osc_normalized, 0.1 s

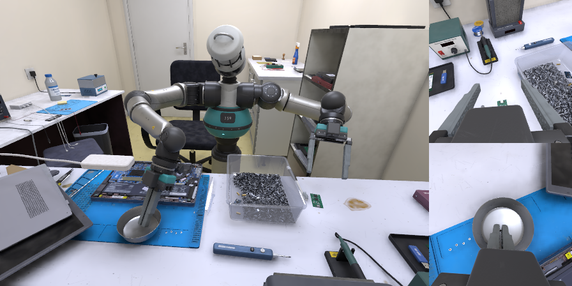R 594 -210 24, 49 -28 -82, -50 -87 0, 4. L 472 282 127, 72 -20 -66, -27 -96 0, 79. Camera 992 -1 472, -89 -6 -46, -7 100 1

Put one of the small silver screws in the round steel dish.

[0.001, -0.001, -0.007, 0.000, 0.000, 0.000, 0.89, 0.000, 0.000, 0.000, 0.000, 0.000, 0.000, -0.98]
